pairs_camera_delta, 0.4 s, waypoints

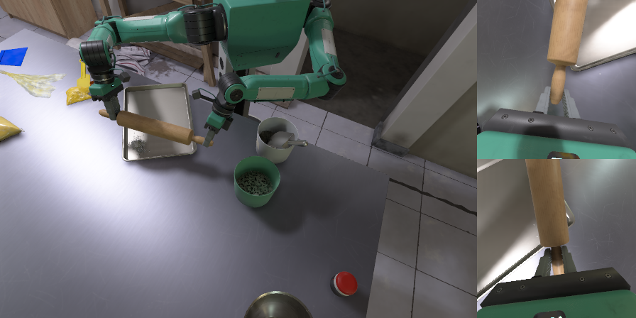R -431 -155 970, 3 82 58, -20 57 -80, 21. L -103 -62 940, -40 72 57, 24 -52 82, 25. Camera 1786, 8 -55 -83

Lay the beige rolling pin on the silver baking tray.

R: position x=+4 y=-60 z=+67 rotation rx=-0.6 ry=+6.8 rz=+9.3 grip=-21 | L: position x=-27 y=-6 z=+28 rotation rx=-0.7 ry=+6.5 rz=+10.3 grip=-25
